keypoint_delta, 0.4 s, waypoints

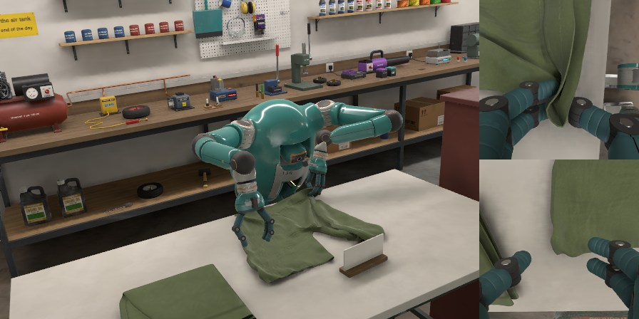R -8 668 1175, 8 97 -23, 90 3 43, 55, tips 0 -36 145, 12 36 146, -12 35 146. L 239 761 1681, -29 91 -31, -46 15 87, 0, tips 0 4 141, 12 -8 144, -12 -7 144. Base. Camera 781, -3 33 94, 100 8 0

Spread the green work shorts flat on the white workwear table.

R505499503497500498505500502t500500500i500499500m500501500 L500502500t500481489i500517491m500517491 B500500500
